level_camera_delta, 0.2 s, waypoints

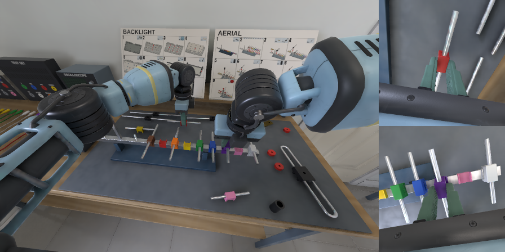R 122 308 261, 3 96 29, 99 1 -11, 17. L -24 366 448, 1 100 0, 11 0 99, 17. Base. Camera 432, 0 67 75, 100 0 0

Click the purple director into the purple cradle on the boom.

R500509500500500499483 L500500500500500500483 B500500500
